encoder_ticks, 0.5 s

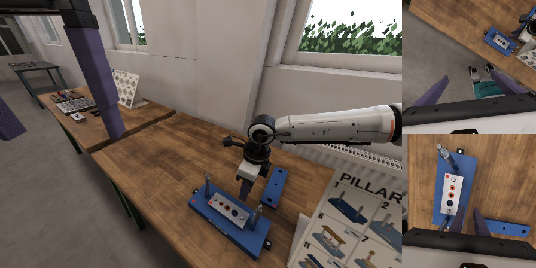R joints 107 34 -117 100 -78 71 7, 464 -160 80, 0 0 -100, 81 -59 0, 26. L joints 157 36 -114 98 144 -104 56, 328 178 429, 0 0 -100, 0 -100 0, 128. Torso joints 399. Base. Camera 159 -2 528, 84 -2 -55, -2 -100 0
3267,2433,716,3187,1155,2856,2127,26,3839,2463,747,3160,3683,868,2687,128,399,0,0,2048

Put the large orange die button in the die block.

3255,2558,698,3014,1173,2895,1837,26,3839,2462,747,3160,3683,868,2687,128,399,0,0,2048
